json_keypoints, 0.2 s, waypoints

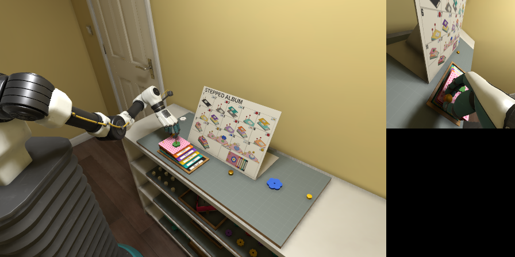R 477 -411 885, 0 0 -100, -61 -79 0, 17, tips 15 30 125, 24 61 126, 6 62 126, -10 42 56, -22 42 51. Base. Camera -468 -675 1558, 82 14 -56, 11 -99 -8
{"arm": {"points": [477.2, -411.3, 1005.3, 488.2, -396.1, 885.3, 465.6, -425.4, 885.2], "thumb": [15.1, 29.6, 125.0], "index": [24.5, 61.0, 125.7], "middle": [6.2, 62.4, 125.5], "ring": [-9.7, 42.3, 56.1], "little": [-21.9, 41.6, 51.4]}, "base": [0.0, 0.0, 0.000]}

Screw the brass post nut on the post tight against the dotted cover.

{"arm": {"points": [476.2, -411.6, 1006.3, 480.7, -388.0, 886.4, 471.8, -433.9, 886.2], "thumb": [14.0, 25.5, 124.0], "index": [24.0, 67.6, 125.2], "middle": [6.2, 68.4, 125.0], "ring": [-9.7, 40.3, 58.1], "little": [-21.9, 40.1, 53.8]}, "base": [0.1, 0.0, 0.000]}
